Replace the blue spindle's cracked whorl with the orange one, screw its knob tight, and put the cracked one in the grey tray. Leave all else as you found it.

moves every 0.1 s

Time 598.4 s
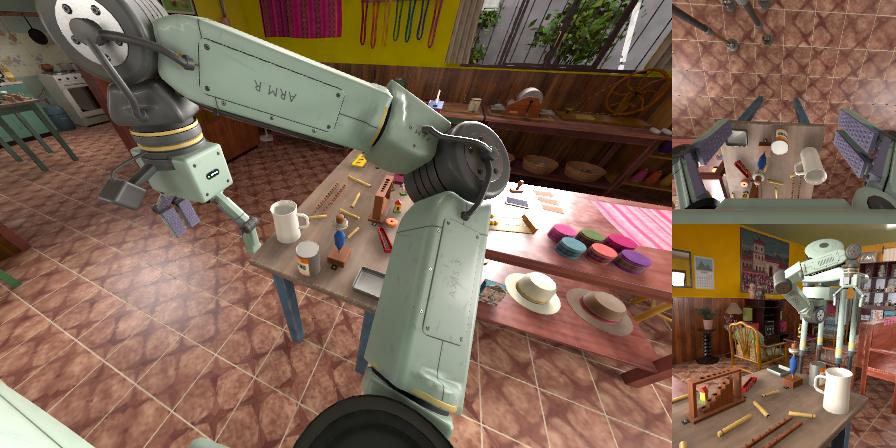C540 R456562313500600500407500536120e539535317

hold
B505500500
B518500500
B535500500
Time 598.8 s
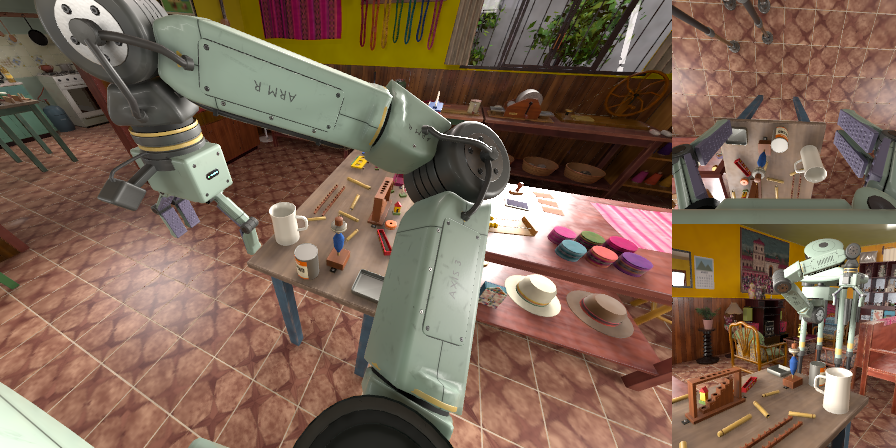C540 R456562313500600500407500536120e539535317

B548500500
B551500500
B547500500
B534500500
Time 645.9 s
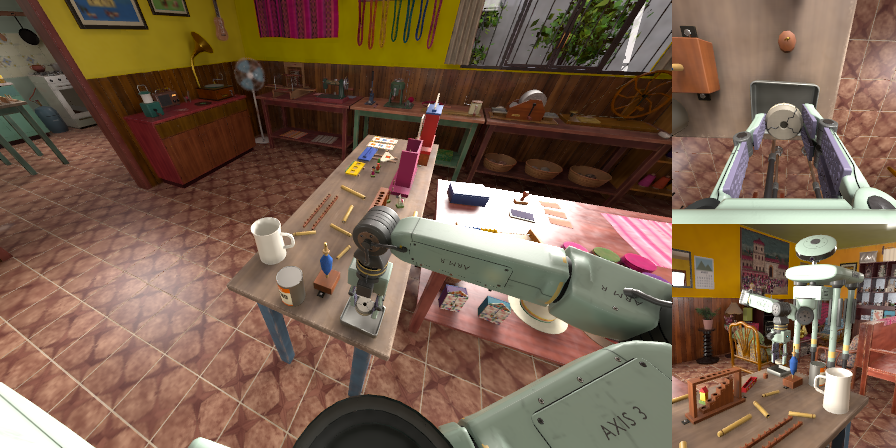C540 R520630324500600500593500462045e592558270

R501524502500504500500
R500524501501505500500
R500519500
R500513500500502500500
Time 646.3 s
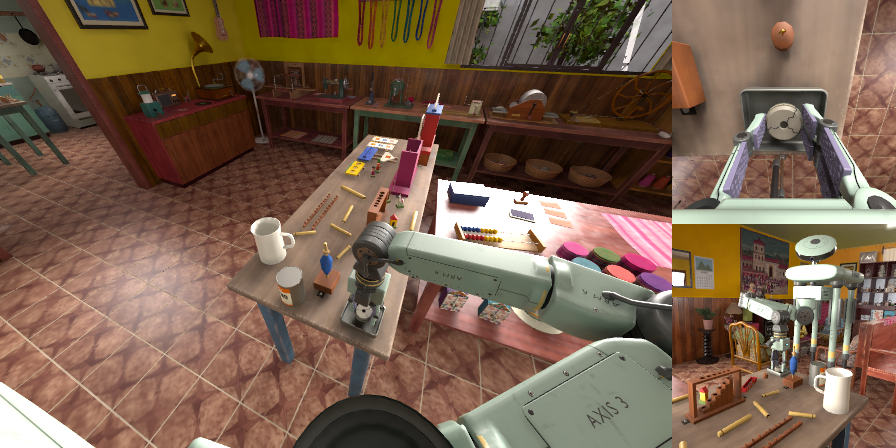C540 R520639325500600500590500457045e592562272

R500507500
hold
hold
R500499500500500500510
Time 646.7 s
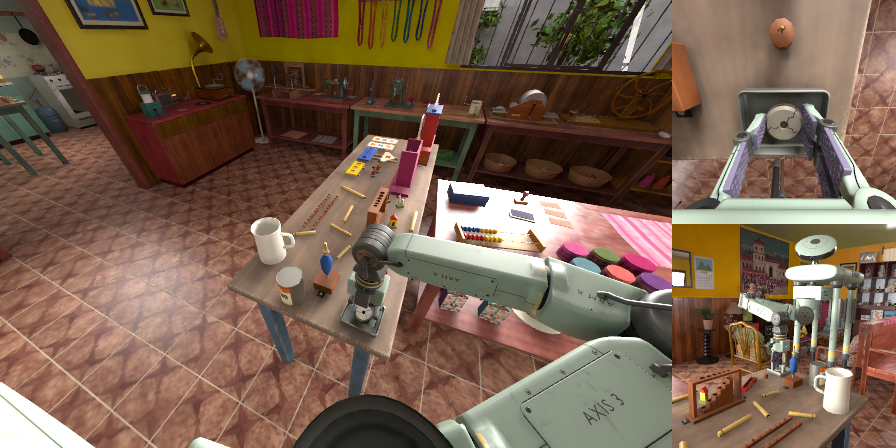C540 R520640325500600500590500457045e592563273

R500499500500500500509
hold
hold
hold
hold
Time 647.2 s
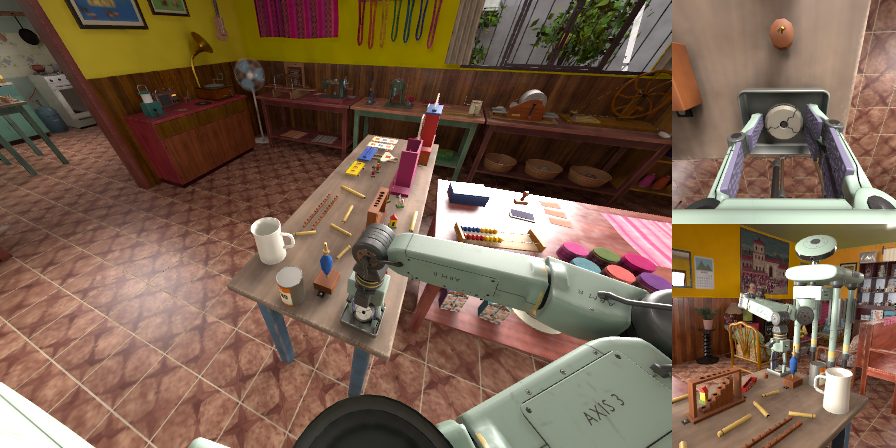C540 R520640325500600500590500457054e592562273

R500492500
R500482501500501500500
R502470504500504500500
R505464510499507501500
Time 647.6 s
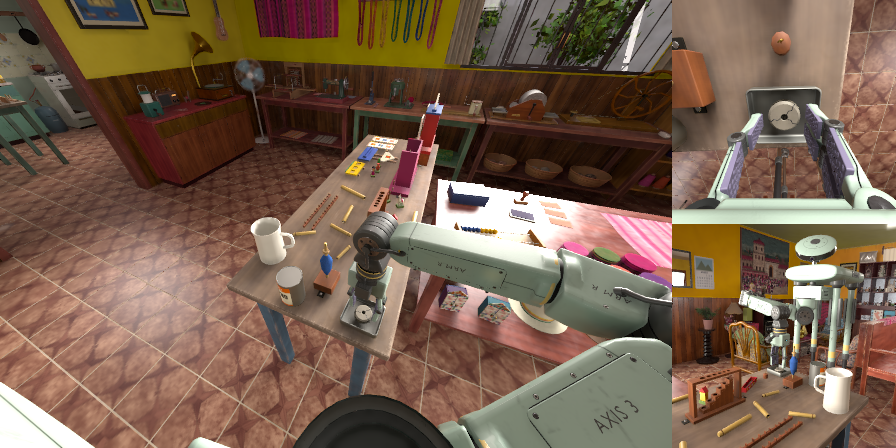C540 R520631326500600500589500454054e592559271

R512469523497514502500
R517479537495522503500
R522490547494528504500e495503518
R524497550494532505500
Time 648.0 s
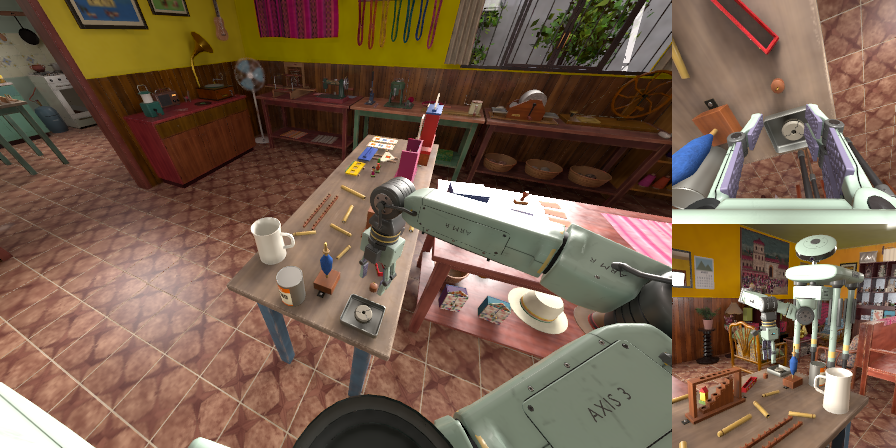C540 R528623341494600494569500428054e590556275

R525500551495536507500
R524500552496538507500
R524501553497538508500
R525501553498536508500
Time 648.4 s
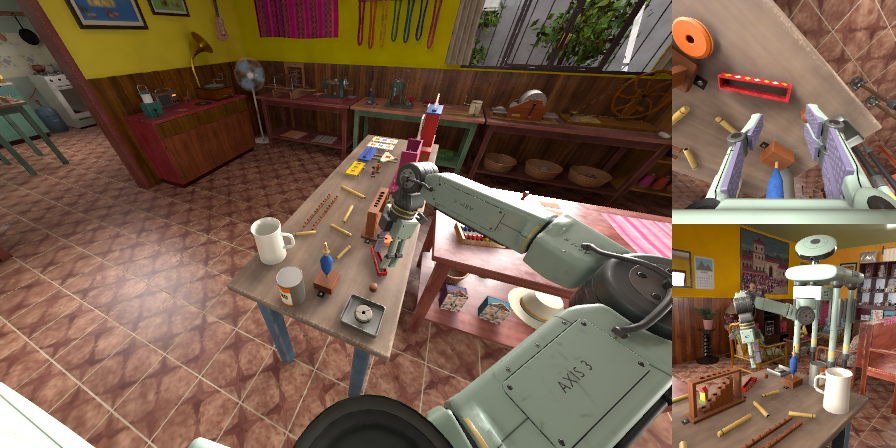C540 R536623360481598493530499405054e587559283

R526501553500532507500
R525500554501527506500
R524504554501519504500
R522508552501512502500
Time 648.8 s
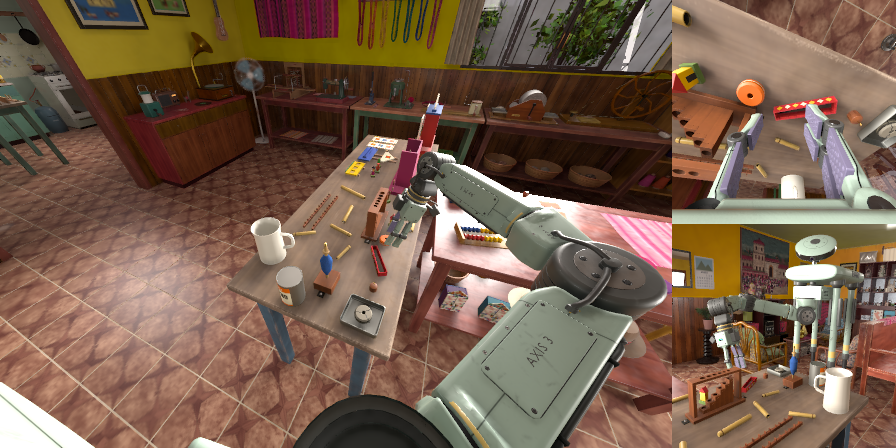C540 R546623381471596501493499400054e583564292

R516514543
R510518531501502499500
R504515517
R500509507
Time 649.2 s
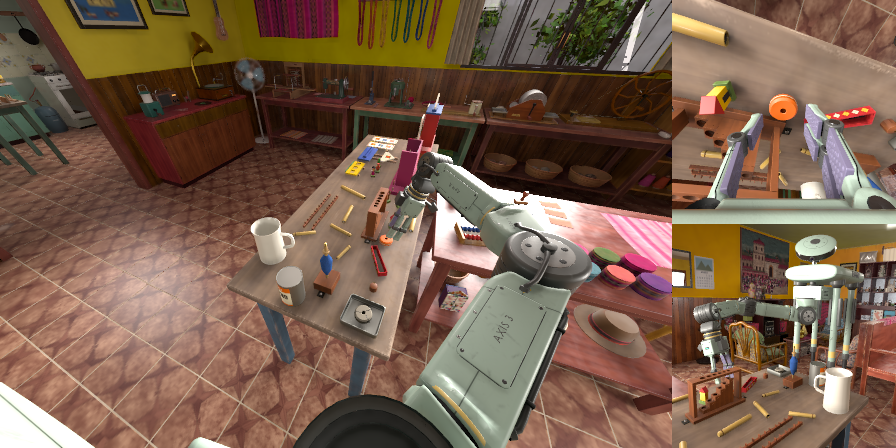C540 R551629395471596503487499401054e576569303

R499504502
hold
hold
hold
hold
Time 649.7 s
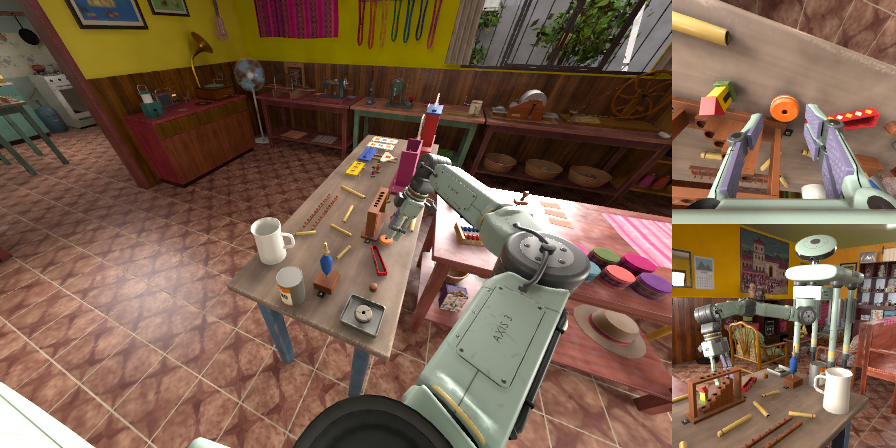C540 R551630395471596504487500401054e576569303

R498506499500500500505
R496513499
R494519500
R493520501
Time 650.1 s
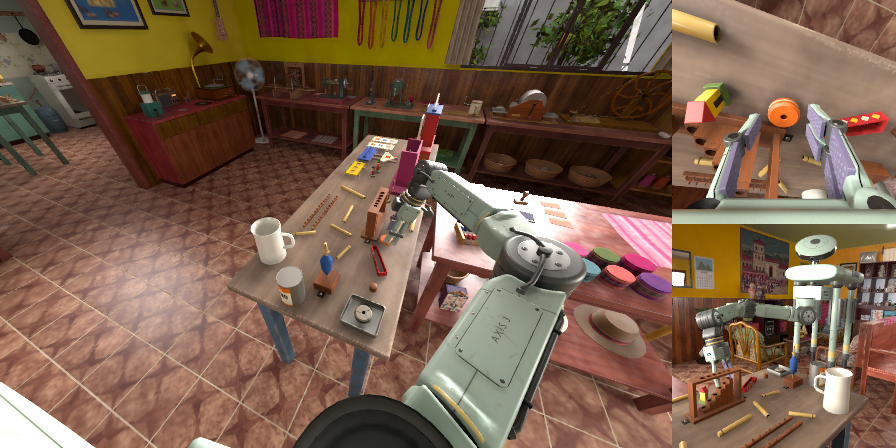C540 R549636395471596504487500401059e577571303

R494517500
R497512500
R498507500
R499503500
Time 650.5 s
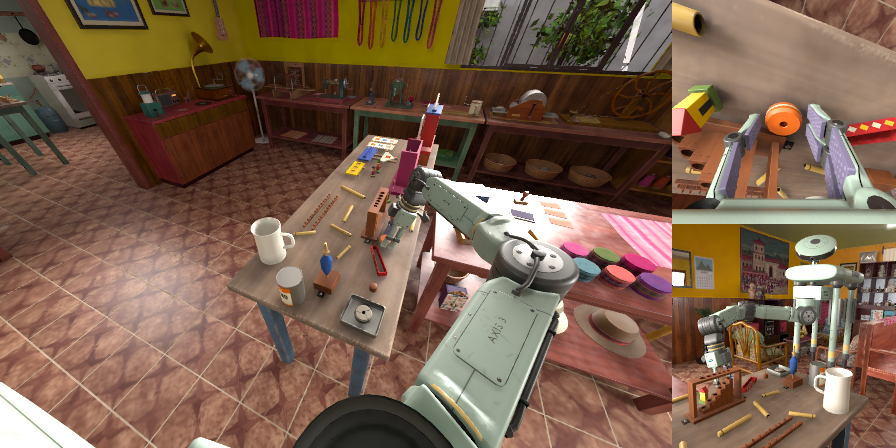C540 R548640395471596504487500401059e576574304

hold
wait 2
R500500500500500500460
R500500500500500500460
R500500500500500500460
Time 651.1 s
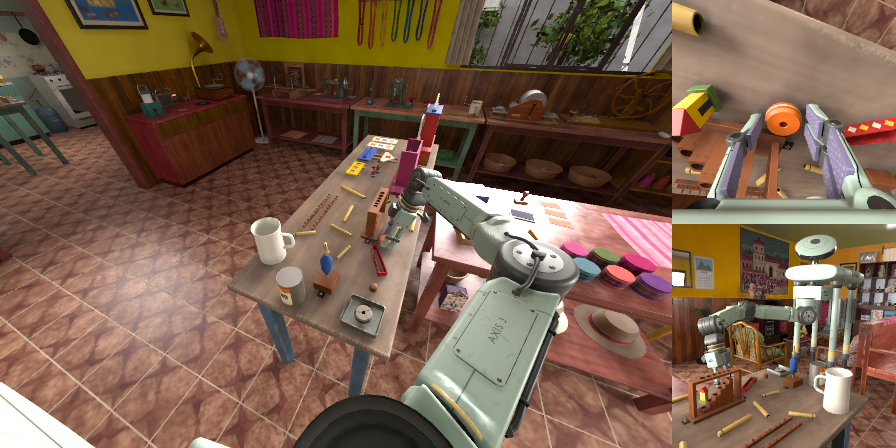C540 R548640395471596504487500401055e576574303

R500500500500500500460
R500500500500500500460
R500500500500500500490
R500500500500500500490
